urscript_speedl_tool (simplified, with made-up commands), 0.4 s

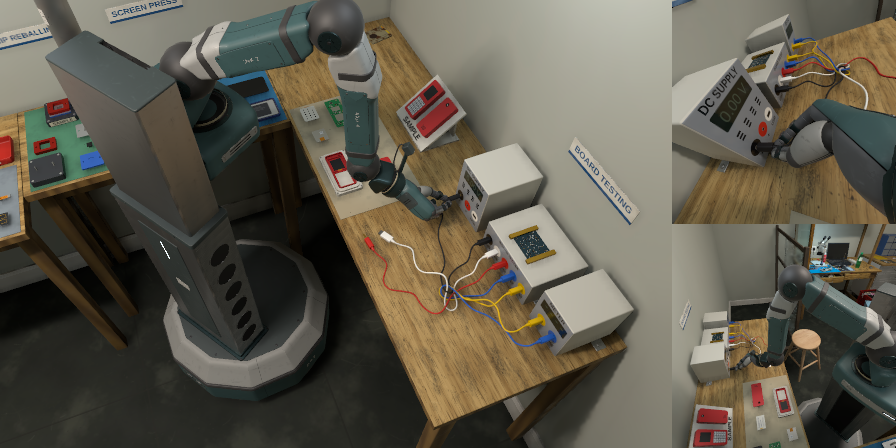R 239 1065 791, 73 51 45, 33 31 -89, 0, tips 15 40 124, 18 54 126, 7 44 64. Base. Camera 1908, -2 83 56, 100 2 0

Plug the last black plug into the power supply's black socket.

speedl(in_tool([0.005, 0.000, -0.001, 0.01, 0.00, 0.00]), a=5)
rq_move(255)
set_thumb([0.000, 0.000, 0.000])
set_index([0.000, 0.000, 0.000])
set_middle([0.000, 0.000, 0.000])
set_base([0.000, 0.000, -0.002])
